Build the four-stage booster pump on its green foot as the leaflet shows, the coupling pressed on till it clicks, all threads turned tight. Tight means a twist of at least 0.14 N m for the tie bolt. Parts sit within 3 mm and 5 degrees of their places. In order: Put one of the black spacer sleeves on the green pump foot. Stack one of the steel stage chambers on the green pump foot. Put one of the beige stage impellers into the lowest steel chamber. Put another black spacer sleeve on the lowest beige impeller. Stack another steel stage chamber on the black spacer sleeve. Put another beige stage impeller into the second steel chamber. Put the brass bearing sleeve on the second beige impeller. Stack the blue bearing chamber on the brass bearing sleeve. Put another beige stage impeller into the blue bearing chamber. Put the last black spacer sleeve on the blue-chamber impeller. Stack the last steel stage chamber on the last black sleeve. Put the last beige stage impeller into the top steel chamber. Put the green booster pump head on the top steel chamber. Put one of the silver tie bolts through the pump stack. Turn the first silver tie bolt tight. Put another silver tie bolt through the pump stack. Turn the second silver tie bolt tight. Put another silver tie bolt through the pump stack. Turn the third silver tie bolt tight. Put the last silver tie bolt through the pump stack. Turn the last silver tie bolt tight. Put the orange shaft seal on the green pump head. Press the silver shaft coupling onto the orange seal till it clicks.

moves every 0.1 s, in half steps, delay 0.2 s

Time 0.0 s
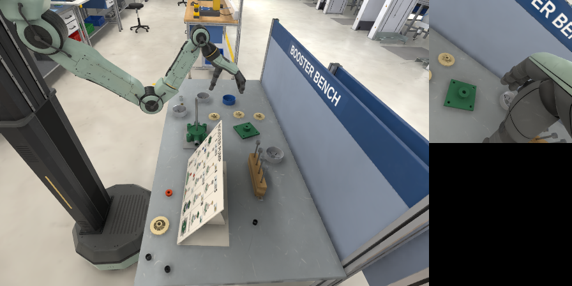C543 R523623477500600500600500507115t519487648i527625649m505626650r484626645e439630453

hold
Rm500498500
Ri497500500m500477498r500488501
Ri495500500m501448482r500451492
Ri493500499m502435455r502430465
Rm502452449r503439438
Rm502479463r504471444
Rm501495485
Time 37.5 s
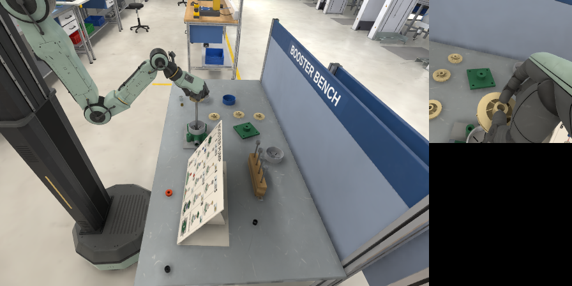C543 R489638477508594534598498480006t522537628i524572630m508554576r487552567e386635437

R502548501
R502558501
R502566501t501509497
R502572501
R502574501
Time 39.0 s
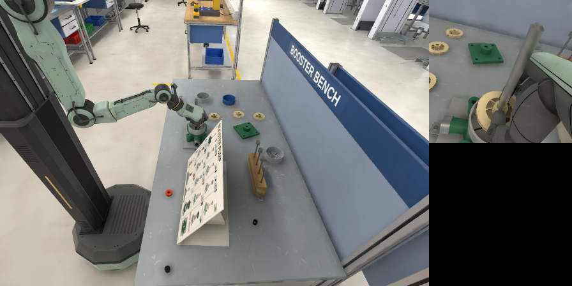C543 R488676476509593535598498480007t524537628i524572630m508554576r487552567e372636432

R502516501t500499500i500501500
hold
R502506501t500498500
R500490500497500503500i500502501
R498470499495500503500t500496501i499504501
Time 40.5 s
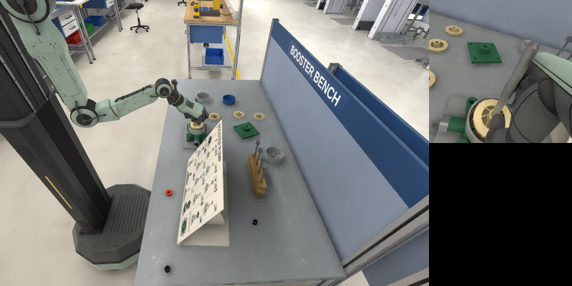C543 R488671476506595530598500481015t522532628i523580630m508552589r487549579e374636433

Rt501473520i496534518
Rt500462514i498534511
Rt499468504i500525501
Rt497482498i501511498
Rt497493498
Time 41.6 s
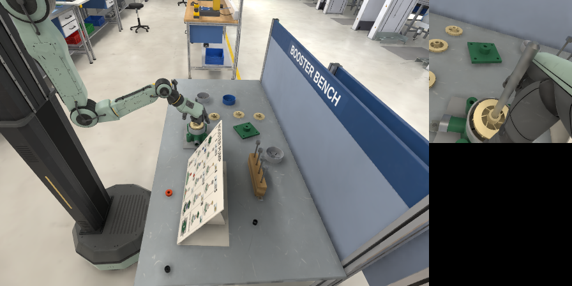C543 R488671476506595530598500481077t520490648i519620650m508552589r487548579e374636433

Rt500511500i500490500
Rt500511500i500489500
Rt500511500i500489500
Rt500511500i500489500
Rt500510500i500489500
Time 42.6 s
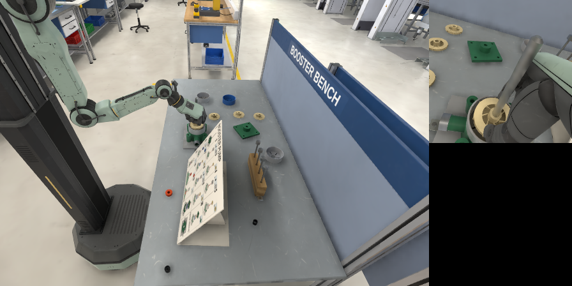C543 R488672476506595530598500481027t520524649i520588650m508552589r487548579e374636433

Rt500509498i501490498m500500499r500500499
Rt500501500i500498500m500500501r500500501
Rt500505499i500495499m500501500r499500500
Rt499497501i499503501m500501501r500500501
hold
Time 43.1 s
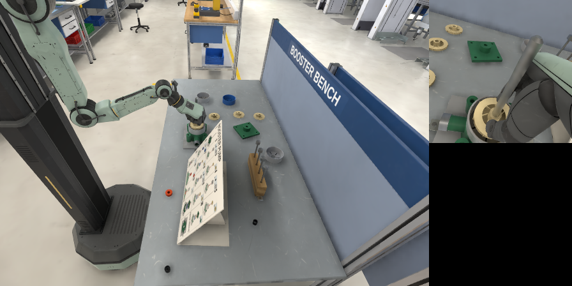C543 R488672476506595530598500481016t520531648i521580649m508552589r487548579e374636433

Rt500498501
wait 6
R500506500
R500514500
R500524500
R500530500
R497542501
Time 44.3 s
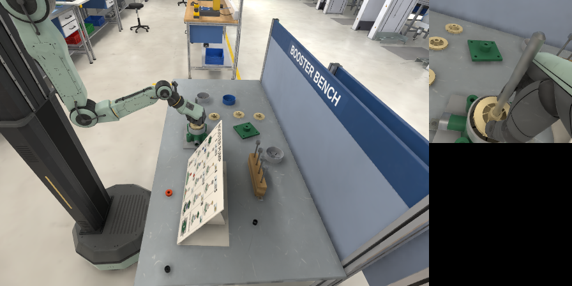C543 R488673476506595530598500481021t520528649i520583650m508553589r487548580e374636433

R499554502i500502500
R499552502t499501499
R497546501t499502499
R497536501i499503501
Ri500501501
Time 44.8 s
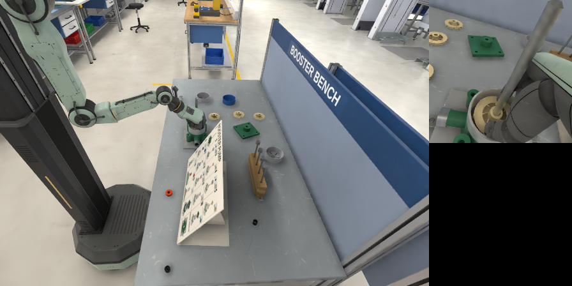C543 R488680476507595530598499481022t520527649i520582649m508553590r487548580e373636432

Rt499510499i500493499m500500498r500500498
Rt500518497i502485497m500499496r500500496
R497536503t500522495i502483495m500500497
R497526503t499516496i501489497m500500498
R497508501t497494501i499507502m500500503r500500503
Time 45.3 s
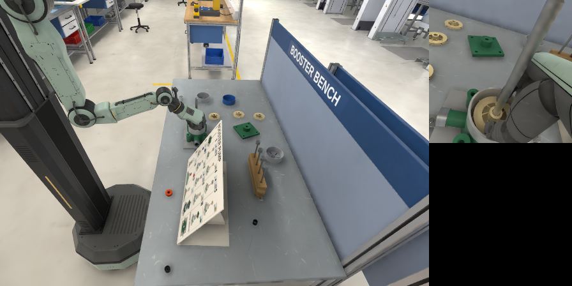C543 R488680476507595531598499481017t522529648i521578649m508553588r487548578e373636432

R498484499t496491503i498511504m500500503
R497456495t496490503i498513504
R492442468t499496501i499506501m500500501
R483446431t500501500i500500499
R481464405500502500500
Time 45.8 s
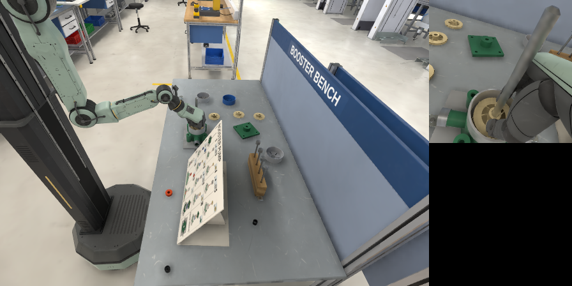C543 R488677475506595530598500481019t519530649i520582651m508552589r487548579e373636432

R485482396500504500500i500498500
R487496394500506500500
R485504394500508500500
R486508392498508499500
R486508392497508501500
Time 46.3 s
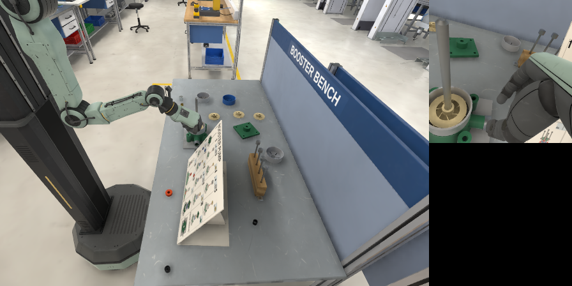C543 R484668451507595531598500478018t519530649i520582650m508552589r487548579e366636431

R486508392497510501500
R488508392498510499500
R488508392498508499500
R485508394497508501500
R485508394497510501500
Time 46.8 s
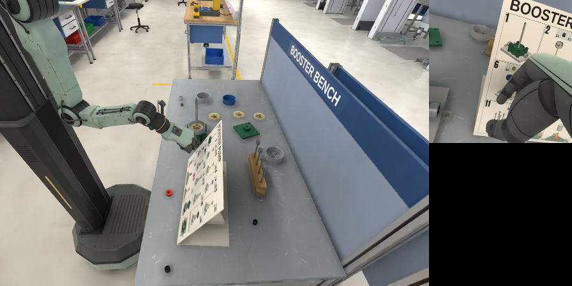C543 R481670421510595530596499471018t519530649i520582650m508552589r487548579e365636434

R488508392498510499500
R488508392500508500500
R488508392499508502500
R488508392497510501500
R487506394497510501500
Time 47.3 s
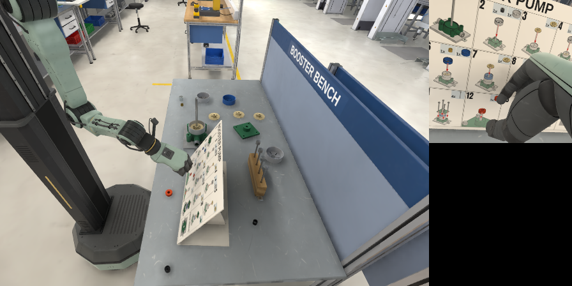C543 R478672392513595529593499463018t519530649i520582650m508552589r487548579e372636431

R485506394497508501500
R485506394498508499500
R487506394498510499500
R487506394498510499500
R486508392497508501500
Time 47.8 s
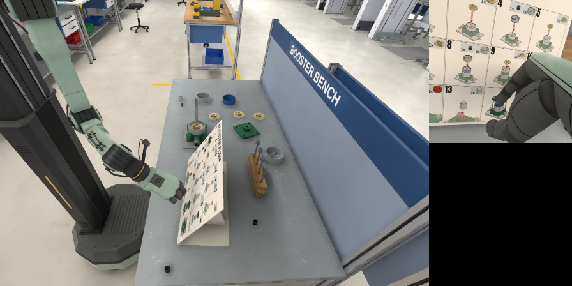C543 R474674362515595528590499456018t519530649i520582650m508552589r487548579e381635419

R486506392497508501500
R487506394497510501500
R487506394498510499500
R487506394498508499500
R485506394497508501500
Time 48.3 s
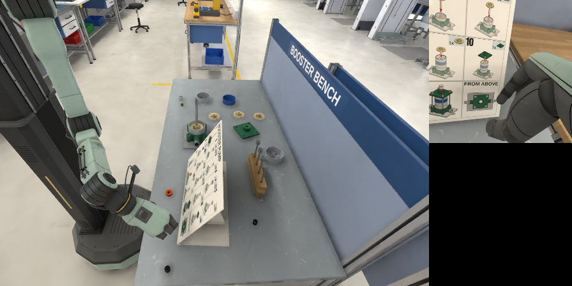C543 R472676332517595526586499449018t519530649i520582650m508552589r487548580e389630402

R488514399497510501500
R491524408498510499500
R495534435
R501544473
R505538497497502501500
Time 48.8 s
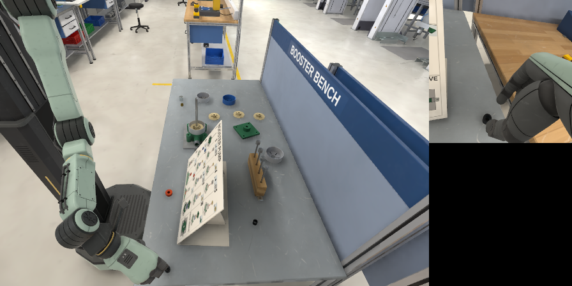C543 R469679306519595525582499443018t519530649i520582650m508552589r487548580e394619381

R504518506
hold
R499502502
hold
hold
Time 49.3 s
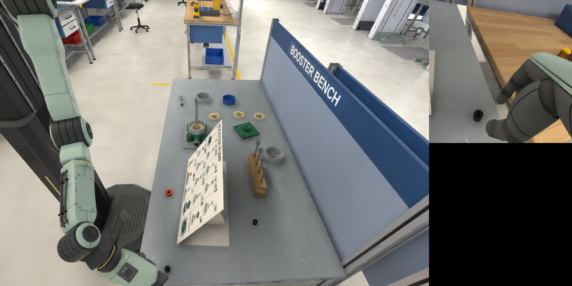C543 R469686300519595524581499441018t519530649i520582650m508552589r487548580e396616377

R516522516
R530542529
R526550528
R514544515t500502500i500497500
R504528506t500505500i500494500
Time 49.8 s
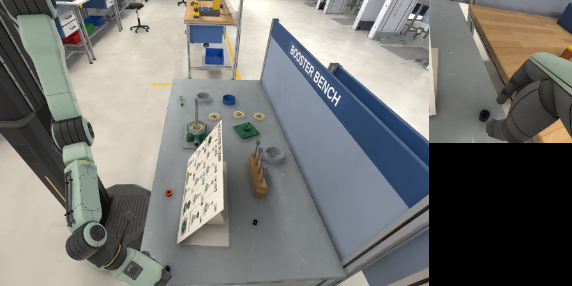C543 R471690302519595524581499441018t519530649i520582650m508552589r487548580e397617378

R502512501t500505500i500494500
Rt500505500i501493500
Rt500505500i501493500
Rt500505500i501493500
Rt500505500i501493500
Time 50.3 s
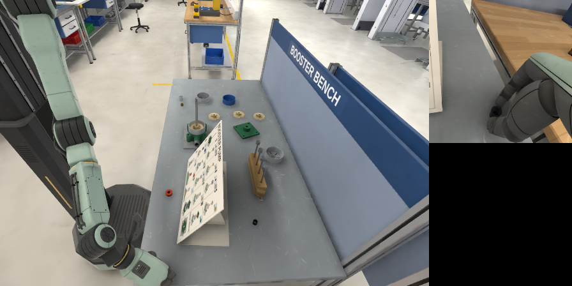C543 R474698305519595524581498441010t520535649i521575651m508552589r487548580e399615377

Rt500504499i501496499
Rt500509497i501491497m500500498r500500498
Rt501515495i502486494m500500496r500500496
Rt501512496i502489496
R499496502t501507498i501494498m500500496r500500496
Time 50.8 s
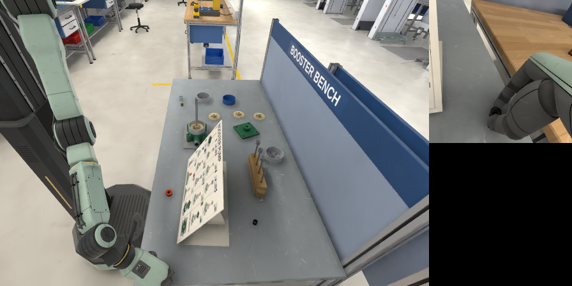C543 R474698305519595524581498441005t520538649i522570651m508552589r487548579e399615377

R501476504m500500496r500500497
R501452509m500500496r500500497
R502448530m500500496r500501497
R506456553500498500500t501508498i501492497m500500496r500501497
R507462568t501511497i502489496r500501497
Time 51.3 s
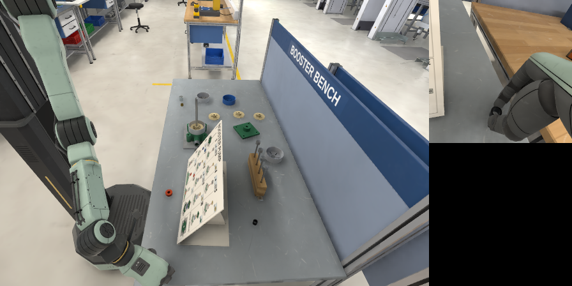C543 R474693306519595524581498441004t520538649i521570650m508553582r487549573e397618380

R509464581502496501500t501512497i502488496m500500497r500501497
R510466594t501514496i502487496m500501497
R509464598503496499500t502515495i502486495r500501498
R509464598i502485495r500502499
R512466597502496501500t502515496
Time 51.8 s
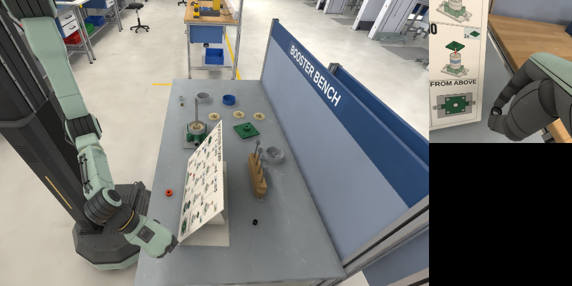C543 R476681325519595524582498443004t519539648i522570650m508553577r487550569e392628398

R512466597502496501500
R512464597503496499500
R509464598503496499500
R509466598502496501500
R510466596502496501500
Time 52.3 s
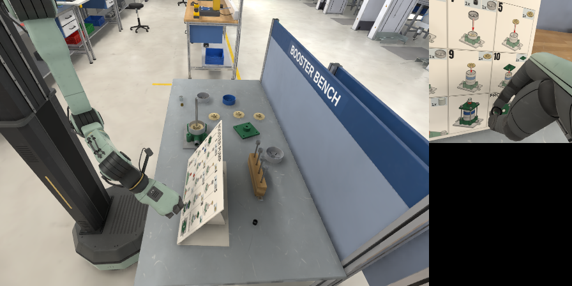C543 R478671352518595524583498445004t519539648i521570650m508554576r487552568e385634415

R510464594502496501500
R510464594
R512466597503496499500
R510466596
R510464596500496500500
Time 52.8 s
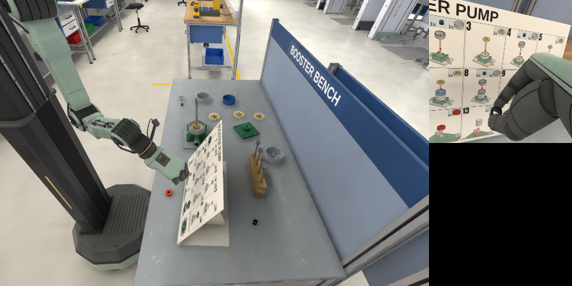C543 R480661379517595525585498447004t519539648i521570650m508554576r487552568e377636427

R510464594500496500500
R510464594502496501500
R510464594502496501500
R510464594503496499500
R510464596503496499500
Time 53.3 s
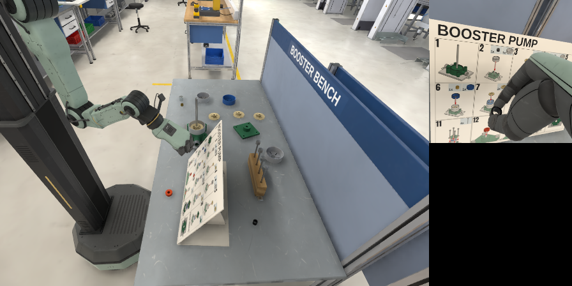C543 R482652405517595525586498449004t519539648i521570650m508554576r487552568e372636431

R510464596502496501500
R510464594502496501500
R512464595502496501500
R510466594502496501500
R510464596502496501500
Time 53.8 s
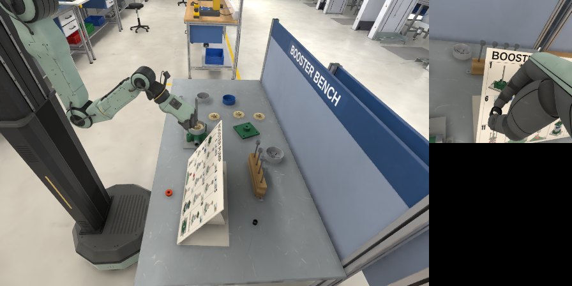C543 R484642432516595526587498452004t519539648i521570650m508554576r487552568e374636432

R510464596502496501500
R510464594500496500500
R510468594500496500500
R509476592502496501500
R507488578502496501500
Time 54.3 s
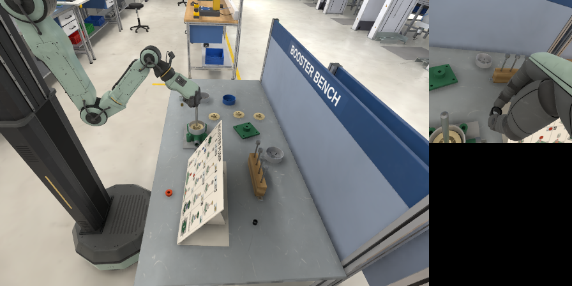C543 R486632458516595526589498454004t519539648i521570650m508554576r487552568e385635436

R506506551
R502514526
R499510508t503513496i502487495
Rt502508498i501491497r500500499
Rt502506498i501494498
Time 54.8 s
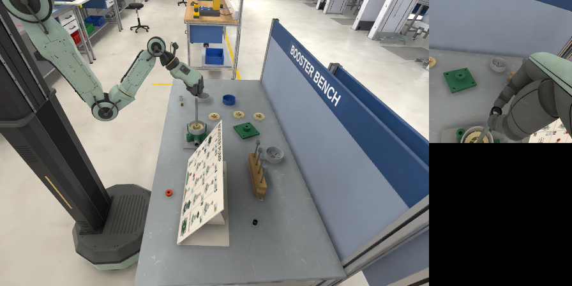C543 R488630475515595526590498456004t519539648i521570650m508554576r487552568e391633442

Rr500499500
R500504500
R503510499m500500501
R503516497
R501520498
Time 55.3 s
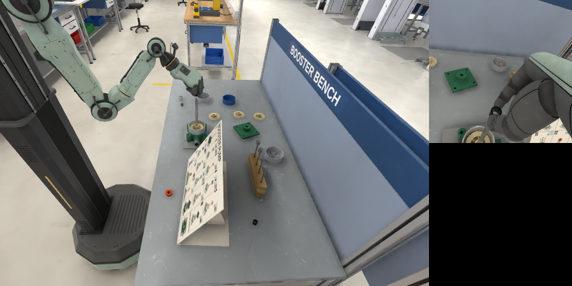C543 R488631476515595527590498456005t520538648i521570650m508554576r487551567e390633441

R500526500
R500532500
R498542499
R500556500
R500568500
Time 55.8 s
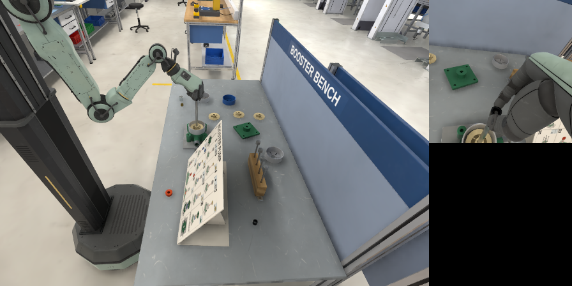C543 R488636476515595527590499456005t521538648i521570650m508554577r487551567e387634439

R500572500
R498572499
R498572499t500508498i501492498
R500574500
R500572500t500509498i501491497m500500499
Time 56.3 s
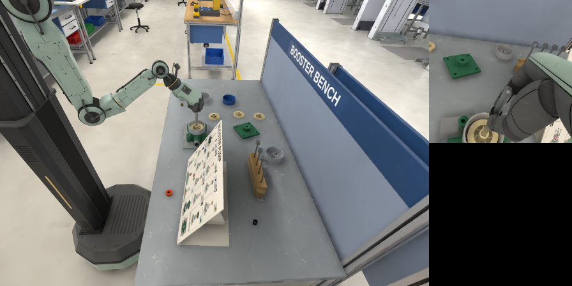C543 R488655476515595527590499456005t521538648i521570650m508554577r487551567e379635435

R498566499t501511498i502489497
R500552500t501512497i502488496
R500538500t502514496i502487495
R498526499t502513496i502487495
R498516499t501508498i501492498r500501500
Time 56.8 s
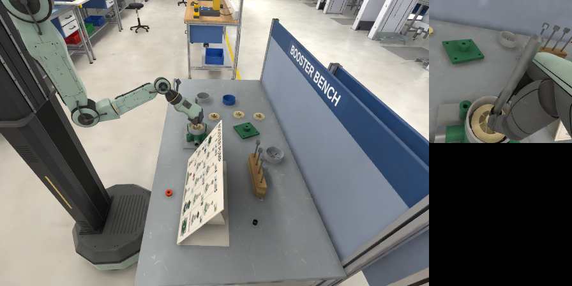C543 R488674476515595527590499456004t520539649i522570650m508554576r487551567e374636433

R500506500t501506498i501494498
hold
Rt501508498i501491497
Rt501507498i501493498r500499500
R500502500500498500500t500504499i500496499
R501502498500492500500t500501500i500499500r500501500
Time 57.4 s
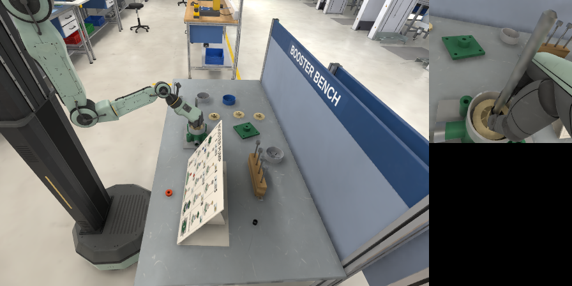C543 R488678476515595527590498456005t520538648i521570650m508554576r487552567e373636433

R503500499500488500500t500499500i500501500r500501500
hold
Rt500499500i500501500
Rt500499500i500501500
R498494499t500496500i499505500
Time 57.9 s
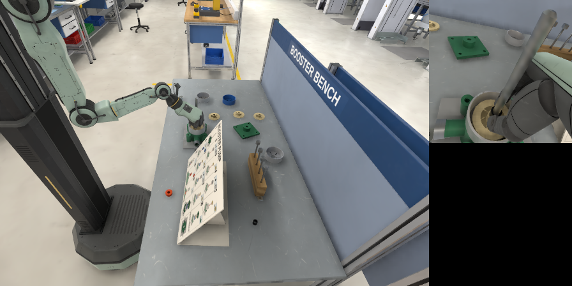C543 R488678475513595528592498461007t520537648i521572650m508554576r487552567e373636433

R498478499t500493500i499508500m500500502r500498505
R495458490t500498500i500504500m500496505r500499506
R489436471t500497500i500504500m500499508r500499506
R476424458t500495500i499505500m500500505r500499506
R462422462500504500500t500491500i499509500m500500504r500498505
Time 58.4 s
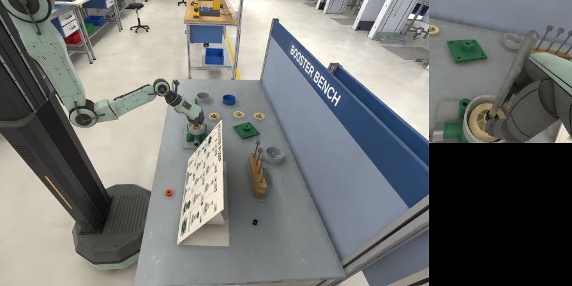C543 R487671474514595528592498461014t520532649i521578650m508551579r487551572e372636432

R449436483500508500500t500489500i499511500m500500503r500498505
R438462521500512500500t499489500i499511500
R435484554501514503500t500489500i500511500m499501505
R446492573501514503500t500489500i500511500
R464492583502510501500t500488500i500511500
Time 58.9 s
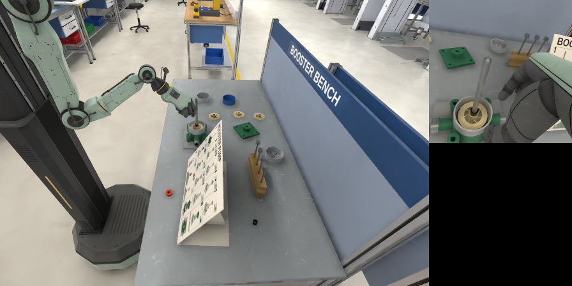C543 R474655471516595527589498455034t519519649i519592650m508552586r487549579e366636429

R497488590503502499500t500488500i500511500
R529482588504494499500t500488500i500511500
R552480583504488501500t500489500i500511500
R562482580504486501500t500489500i500511500
R562486580504484499500i500508499
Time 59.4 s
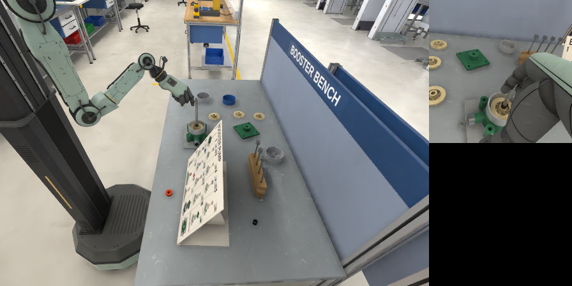C543 R472651493518594529588498452061t519501649i520610650m508552589r487549579e373636434

R558490579505482497500t500497500
R552498583505482497500
R544508589504480499500
R534522592504480499500
R528532592505478497500
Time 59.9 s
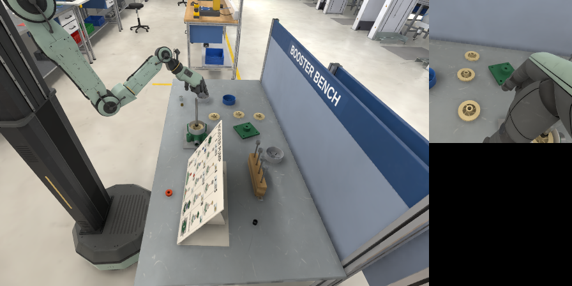C543 R487649516513593534594499466072t519493649i520615651m508552589r487549579e390632449

R519540589505478497500
R509546587504478499500
R502550587504478499500
R503554585504480499500
R502554587504480499500
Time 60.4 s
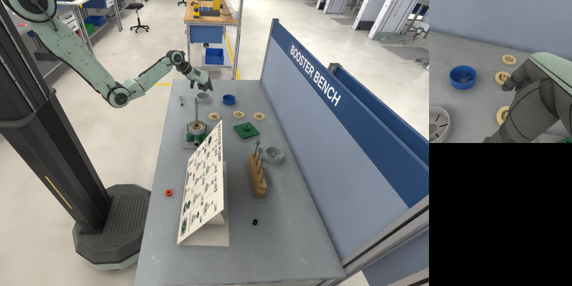C543 R492659541505592538599500487072t519493649i520614651m508552589r487549579e399628459

R503554585504478499500
R500560574504482499500
R499564561504486499500
R499560540
R499548521503496499500
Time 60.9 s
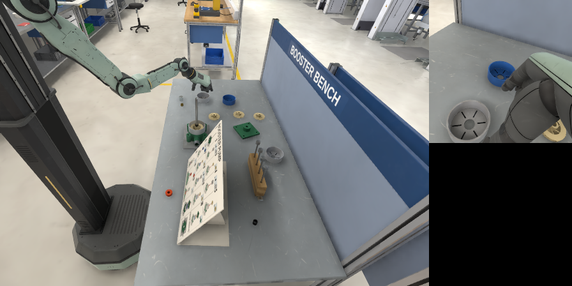C543 R492674564497591541600501505072t519493649i520614651m508552589r487549579e405622470

R497530508
hold
hold
hold
R502514520
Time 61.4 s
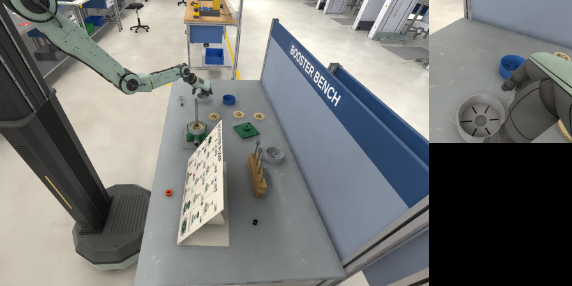C543 R492683568497591542600500508072t519493649i520614651m508552589r487549579e408619474

R502528537
R501532534
R501534522
R501530509
R499526502t500501500
